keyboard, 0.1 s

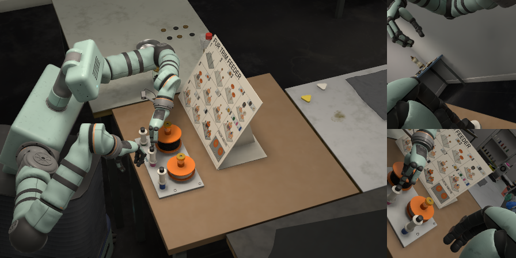R -179 1199 1138, 2 100 2, 81 -3 58, 32, tips 13 17 105, 18 61 105, 3 61 105. L -129 1327 1356, -11 94 -31, 13 33 94, 0, tips 18 -37 68, 15 -39 104, 5 -37 62. Base. Camera 1428, 0 68 73, 100 0 0

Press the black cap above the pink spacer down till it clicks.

-
